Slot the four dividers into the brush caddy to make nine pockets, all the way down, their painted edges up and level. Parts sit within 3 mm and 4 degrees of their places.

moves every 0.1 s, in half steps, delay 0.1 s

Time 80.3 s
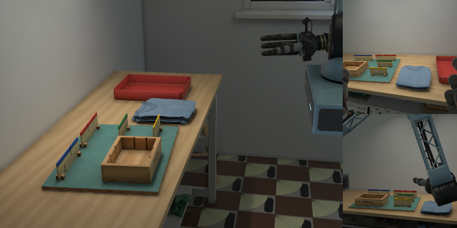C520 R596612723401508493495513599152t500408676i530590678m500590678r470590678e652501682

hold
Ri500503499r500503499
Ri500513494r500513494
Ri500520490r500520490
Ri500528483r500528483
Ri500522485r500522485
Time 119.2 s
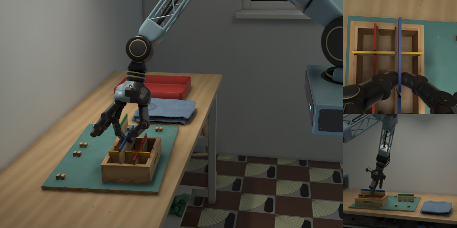C520 R463654614483592465402489518000t500487675i530599675m500508677r470603674e552506660

R500510498504500499500
R500510498
R500510498502500500500
R500510498502500500500
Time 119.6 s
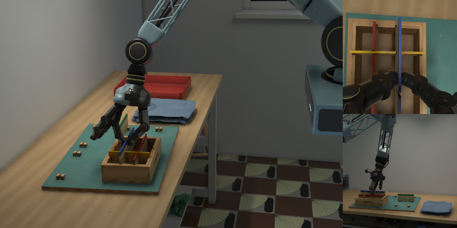C520 R463656613484593467402489518000t500487675i530599675m500508677r470603674e550506659

R500510500
R500510500
R500510500
R500510500
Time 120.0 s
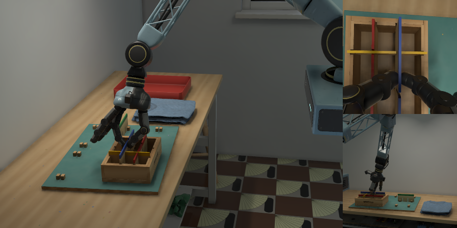C520 R463658613484593467402489518000t500487675i530599675m500508677r470603674e548508658

R500512500
R500512500
R500510498
R500508498
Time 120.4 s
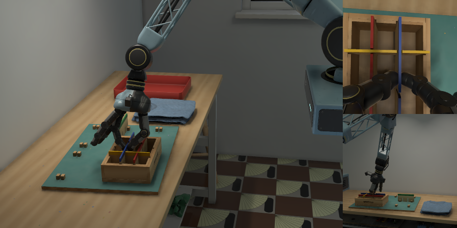C520 R463660613484593467402489518000t500487675i530599675m500508677r470603674e548509658

R500510500
hold
hold
R500502500t500513494m500478489r500504498
R500498500t500505498m500492497r500502499
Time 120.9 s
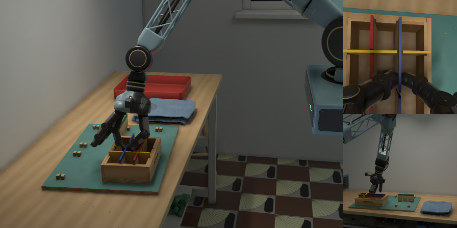C520 R463661613484593467402489518000t500488675i530599675m500508677r470603674e547510658

Rt500499500m500500501r500499500
Rm500501500r500498501
hold
Rt500500499m500500499r500497502
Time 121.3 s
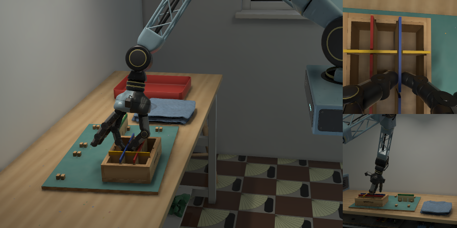C520 R463661613484593467402489518001t500486675i530599675m500510678r470603673e547509658

R500494500i500503498m500501499r500501500
R500470502t500496500m500505499r500502499
R499444508502500502500t500490500i500514491m500511499r500511493e525460494
R497430535515502508500t500487501i500516490m500513500r500511492e530432470
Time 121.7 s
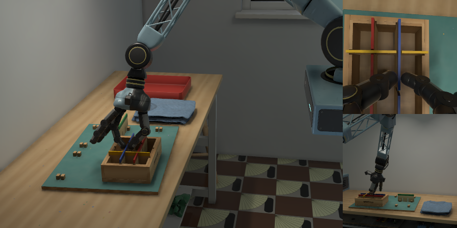C520 R463655614483593468402488518009t500482675i530604672m500515677r470605672e550505658

R491434568528504514500t500487501i500516489m500513501r500515489
R487456593538504515500t500492501i500512490m500508501r500511492
R483480609544504512500t500496500i500509493e485438405
R480496616543502506500t500499500i500506495r500505496
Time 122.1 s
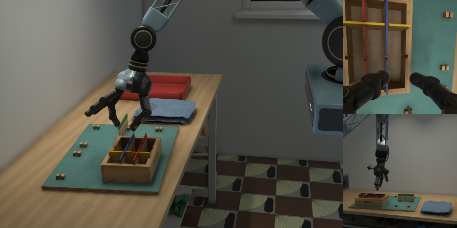C520 R460646632473596492404475516033t500471676i530621660m500527678r470618663e552490644

R480500616540502500500r500506494
R478502618539504492500i500501499
R478506618538504486500r500505496
R476510616535502479500r500503497
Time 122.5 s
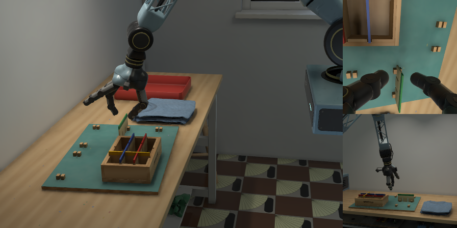C520 R456646657477596517404475511033t500470676i530624657m500527678r470620661e543489630

R479518608533502475500
R483528583525504478500r500505496
R489534552516504484500r500505496e456548492
R495524525509502491500e473532498
